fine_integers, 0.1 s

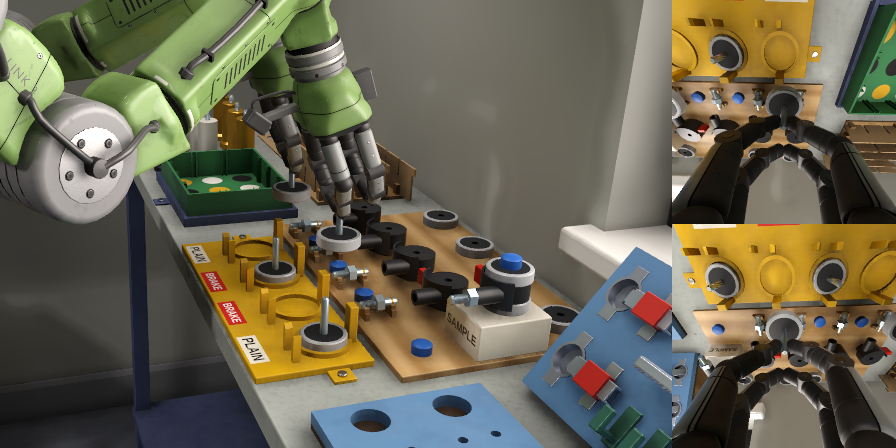R 423 -40 123, 32 0 -95, 1 100 0, 3, tips 18 -9 147, 18 11 147, -18 5 146, -18 -7 146. L 423 127 123, 32 -1 -95, 1 100 0, 3, tips 18 9 147, 18 -10 147, -18 -6 146, -18 6 146. Base. Camera 59 -878 442, 35 86 -36, 93 -36 5
42316,-4026,12266,157,28204,35,325,1843,-855,14708,1842,1070,14715,-1842,474,14579,-1842,-694,14590,42347,12737,12293,117,28185,-54,303,1839,865,14717,1842,-1037,14739,-1842,-594,14581,-1842,596,14580,0,0,0

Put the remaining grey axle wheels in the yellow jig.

38061,-4847,11418,159,28292,-11,0,1842,-47,14379,1842,-200,14190,-1842,-348,14242,-1842,98,14221,38140,12064,11510,114,28257,-57,0,1839,-75,14315,1842,283,14154,-1842,198,14223,-1842,-196,14222,5,7,-2
